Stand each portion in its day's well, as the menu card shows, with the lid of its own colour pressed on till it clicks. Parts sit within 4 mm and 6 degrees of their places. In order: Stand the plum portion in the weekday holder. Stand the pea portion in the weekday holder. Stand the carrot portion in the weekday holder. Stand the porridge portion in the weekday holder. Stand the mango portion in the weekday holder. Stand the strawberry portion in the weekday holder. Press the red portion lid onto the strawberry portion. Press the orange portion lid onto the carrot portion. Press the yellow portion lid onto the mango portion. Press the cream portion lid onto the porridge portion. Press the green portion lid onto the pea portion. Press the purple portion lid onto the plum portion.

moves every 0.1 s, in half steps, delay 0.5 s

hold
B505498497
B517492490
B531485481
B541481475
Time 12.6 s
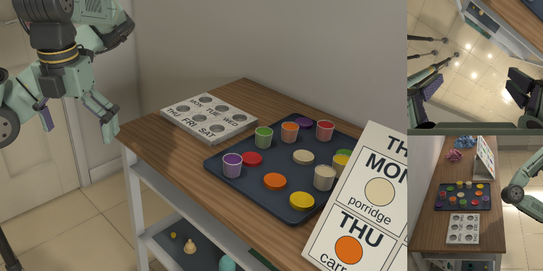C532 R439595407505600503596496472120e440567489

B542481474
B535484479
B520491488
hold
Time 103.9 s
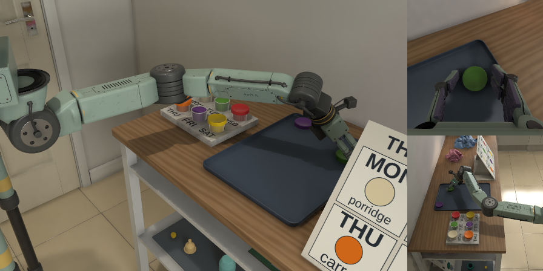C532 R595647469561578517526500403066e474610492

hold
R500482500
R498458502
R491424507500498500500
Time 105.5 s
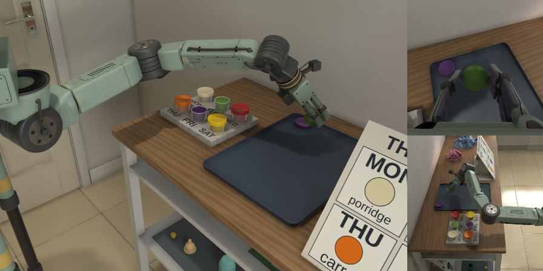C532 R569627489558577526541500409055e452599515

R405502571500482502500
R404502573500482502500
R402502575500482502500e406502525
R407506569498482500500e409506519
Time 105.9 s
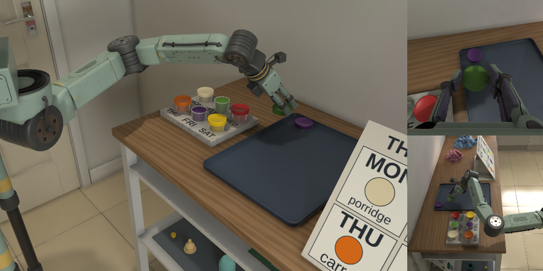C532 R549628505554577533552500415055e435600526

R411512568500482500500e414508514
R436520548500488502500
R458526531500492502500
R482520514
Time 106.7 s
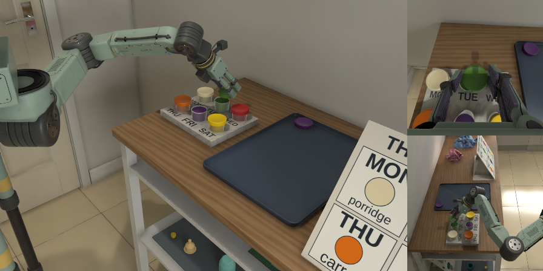C532 R514630531545578544570500429055e403604535

R500512500
R500526500
R500528500
R500522498
R500512498
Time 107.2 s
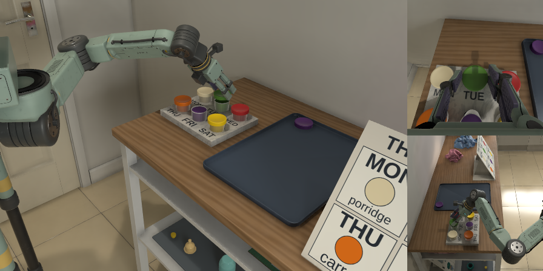C532 R512632533544578545571500430055e402604535

hold
R500506500
hold
R500508500
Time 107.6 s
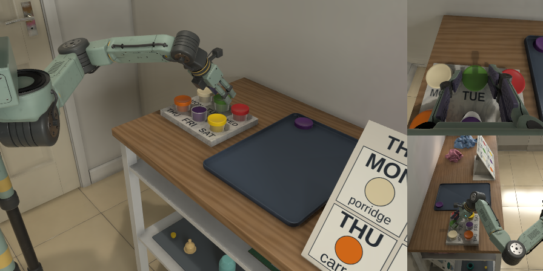C532 R512637533544578545571500430055e402607535

R500512500
R500518500
R500526500
R500528500
R500522500
R500512500
R500502500
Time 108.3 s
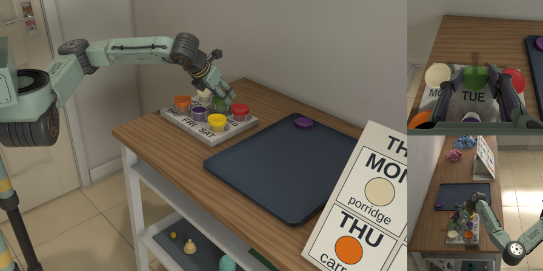C532 R512637533545577545571500430055e401607535

R500494500
R500496500
R500500500
R500506500
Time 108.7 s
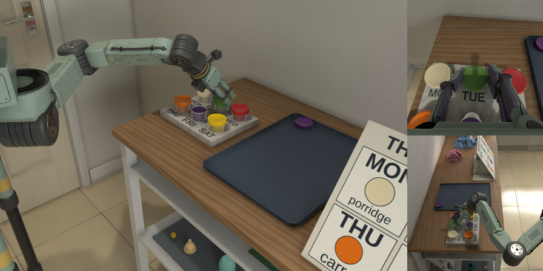C532 R512637533546576546571500430055e401608535

R500506500
hold
hold
R500504500500500500510
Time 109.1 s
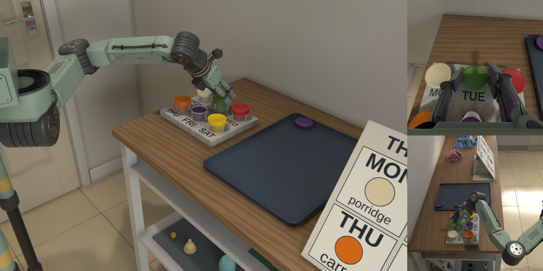C532 R512637533544578545571500430055e402607535

R500502500
hold
hold
R500498500
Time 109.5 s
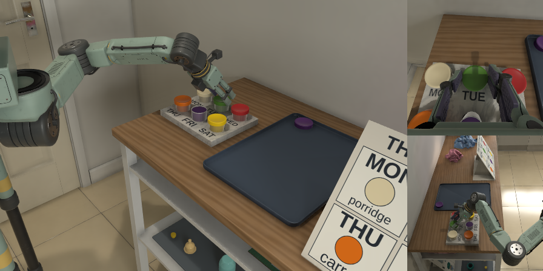C532 R512637533545577545571500430055e401607535

hold
hold
hold
R504486499
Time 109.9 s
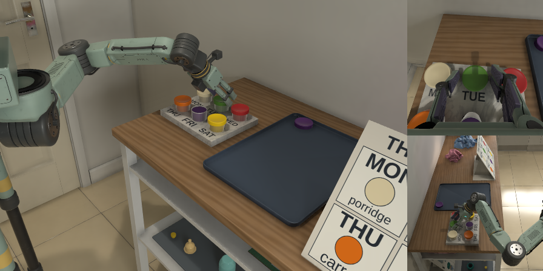C532 R512637533545577545571500430065e401608535

R515470496500504500500
R544462487500512502500
R575466479500520502500
R596480474500524500500e570486490
R602494472500528500500e572492487
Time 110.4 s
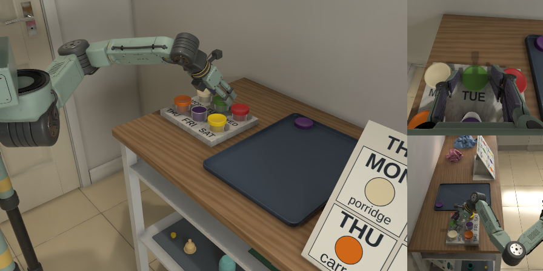C532 R512636533545577545571500430065e402607535

R604498473500528500500
R606500471500528500503
R604500471500530498503
R606502471500530498503
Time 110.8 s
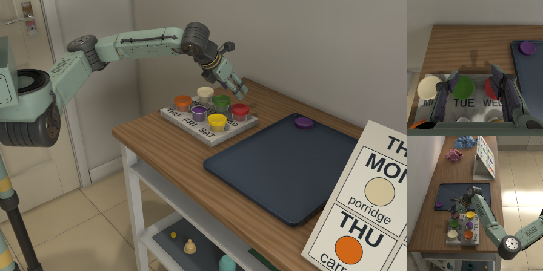C532 R526630529549578539562500422065e413603533

R606502471500530498500
R604508471500528500500
R596524474500526498500e569512462
R581542478500522498500
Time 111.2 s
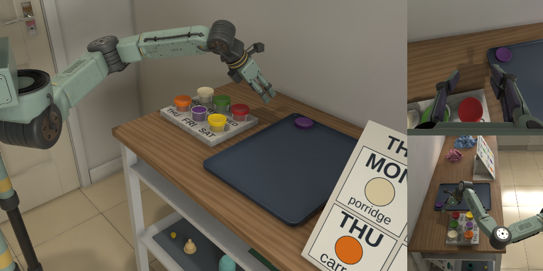C532 R548629522555579528545500411068e429603529

R550548486500514498500
R525544493
R506524499500502498500
R500508500
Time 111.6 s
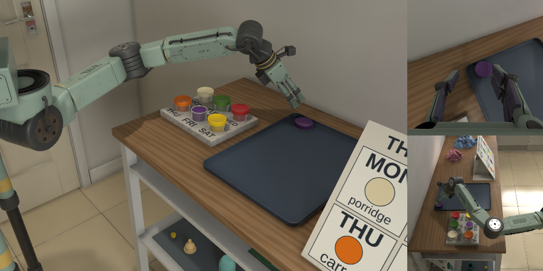C532 R569631516559579516526500403068e446605521

hold
hold
hold
R500518500
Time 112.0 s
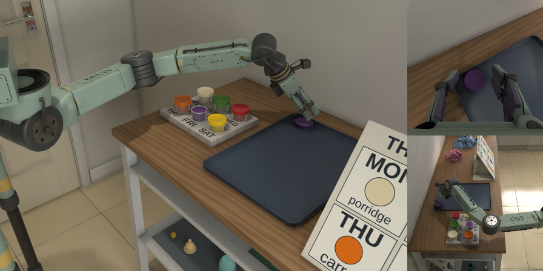C532 R576639514560579512520500402068e451609517

R500534500
R500540500
R498534500500500500475
R498522500
R500510502
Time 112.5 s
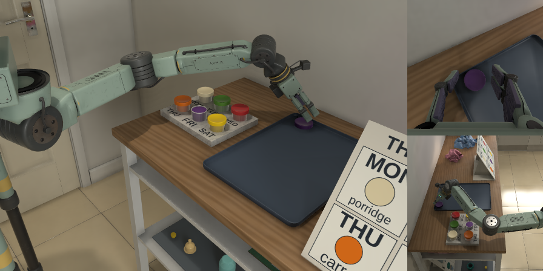C532 R576640514561579512519500402068e450610518

hold
R500500500
hold
hold
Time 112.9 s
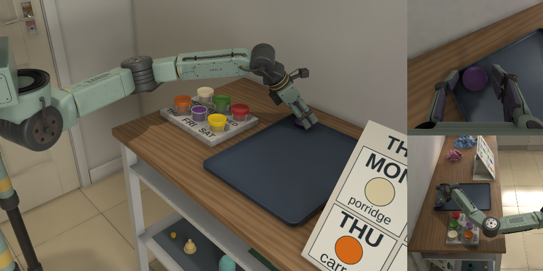C532 R575647514561579512519500402066e450614518

hold
R500484500
R500462500
R494432499500498500500e500458500
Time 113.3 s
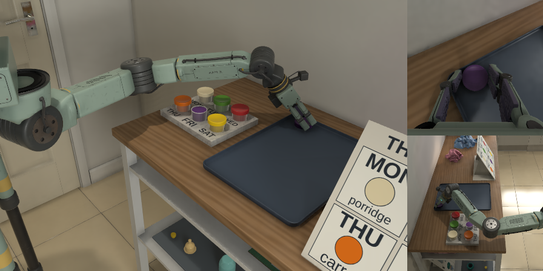C532 R576648514561579512519500402055e450614518

R482416500500496500500e496446503
R454420500500490500500
R423442503500484502500
R403470504500480502500
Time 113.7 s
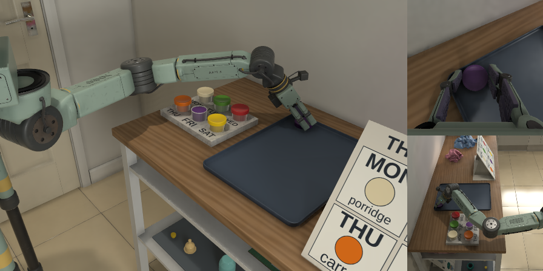C532 R576646514561578512519500402055e450613518

R393490503500480502500
R391502503500478502500e417494536
R391504503500478502500e420494530
R389502502500476502500e422492525
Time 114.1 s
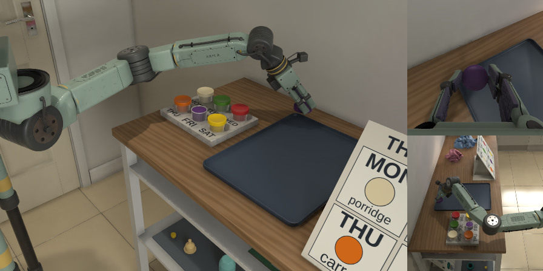C532 R569630514560578515524500403055e444604522

R391502503498476502500e423494521
R389502502498476502500
R391502503500478502500
R389502502500478502500
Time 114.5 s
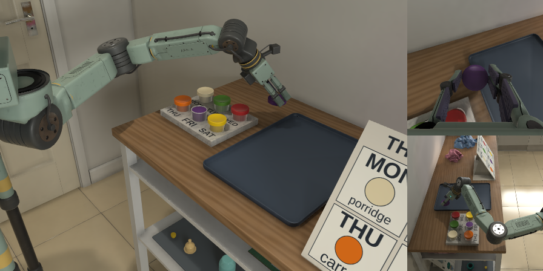C532 R547628515558578524539500408055e427603530

R391504503498476502500
R393508501498476502500e425496503
R399514502500478502500
R427520501500486502500
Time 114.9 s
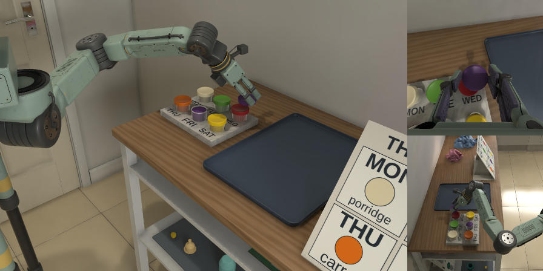C532 R524627516553578533553500415055e411602534

R456526501500490502500
R482520500
hold
hold
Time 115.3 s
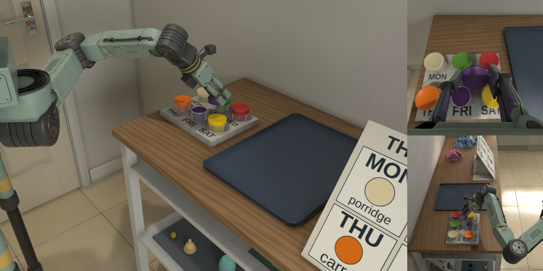C532 R502628516547578541566499425055e395602535

hold
hold
R500512500
R500524500
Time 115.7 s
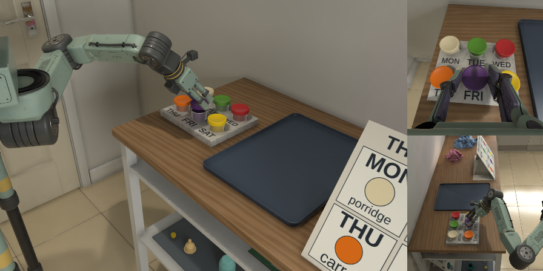C532 R494632517544578544571500429055e391604535

R500528500
R500524500
hold
hold
R500506500498500502500
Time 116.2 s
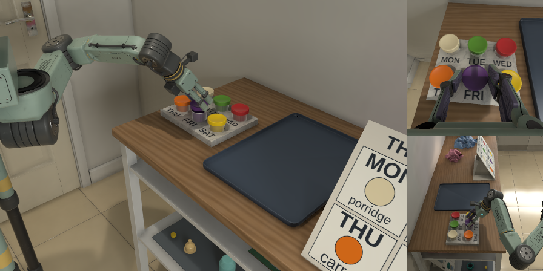C532 R494635516544578544571500429055e390605535

hold
hold
R500512500
R500520500
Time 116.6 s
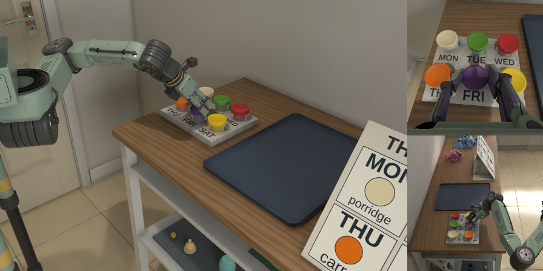C532 R494637516544578544571500429055e390606535

R500526500
R500528500
R500520500
R502512500
R502502500
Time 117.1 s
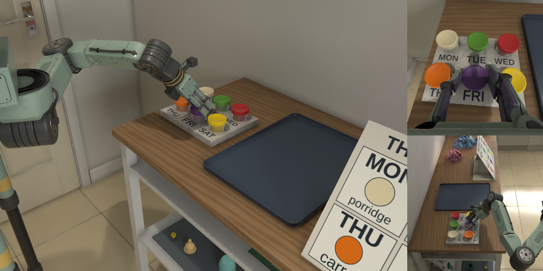C532 R494637516545578544571500429055e390607535

R500494500
R500496500
R500500500
R500506500
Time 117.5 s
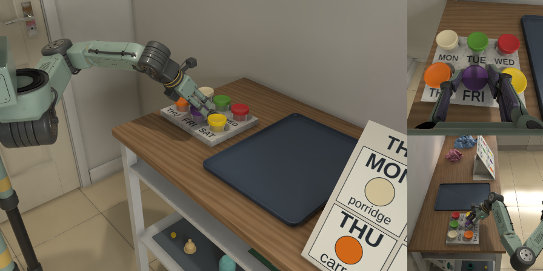C532 R494637516545577544571500429055e390607535

R500506500
R500506500
hold
hold
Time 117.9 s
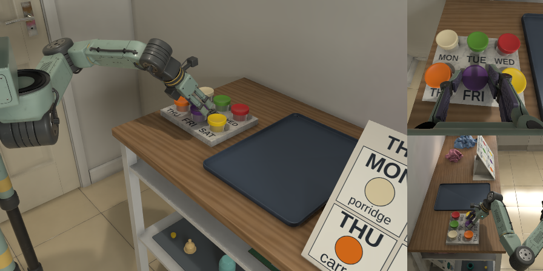C532 R494637517544579543571500429055e390607535

R500504500500500502510
R500502500
hold
hold
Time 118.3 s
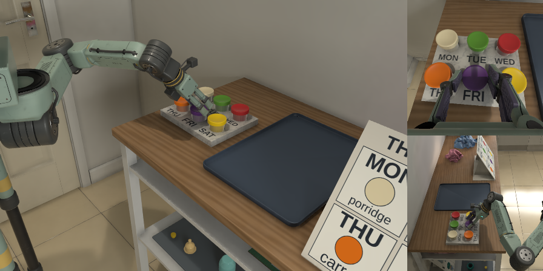C532 R494637517544578544571500429055e390607535

hold
hold
hold
hold
R500480500
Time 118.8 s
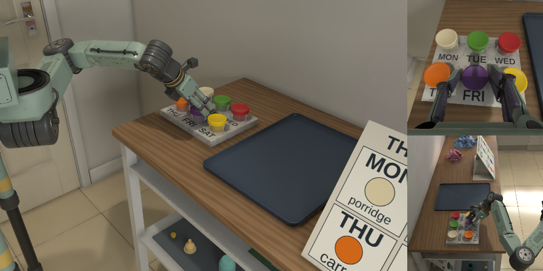C532 R494637516544579544571500429065e390607535

R500458500500500500510
R498426498e504456497
R495404493500500500540
R488388484
R480396479500500500540e496432487
R482418484500500500533e490436485
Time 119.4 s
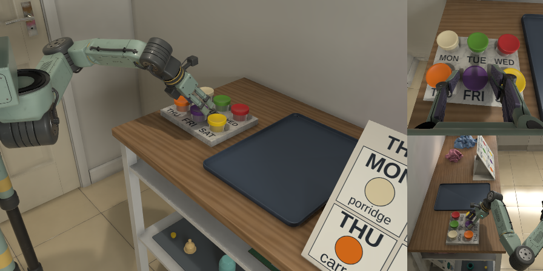C532 R494633517544579544571500429066e391605535

R487444488
R495474493
hold
hold
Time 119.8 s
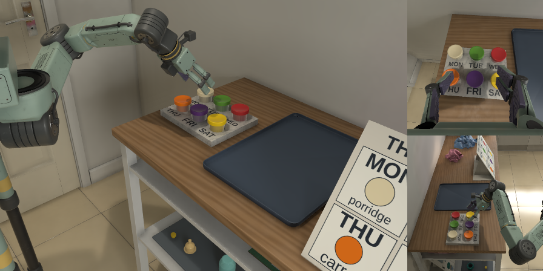C532 R491612514544579543570500429096e392592533

hold
hold
hold
hold
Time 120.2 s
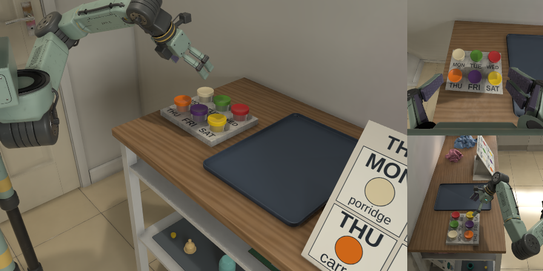C532 R489605512544579543570500429120e391587531

hold
hold
hold
hold
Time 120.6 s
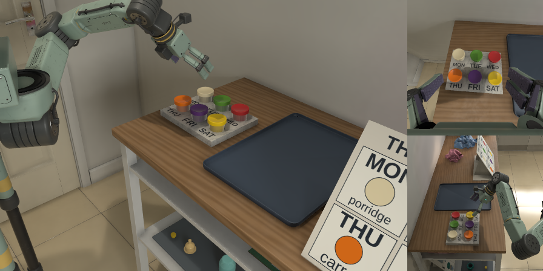C532 R489605512544579543570500429120e391587532

hold
hold
hold
hold
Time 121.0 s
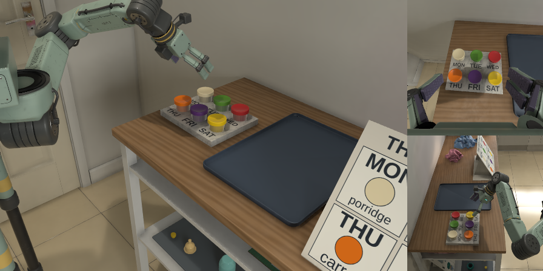C532 R489605512544579543570500429120e391587532

done
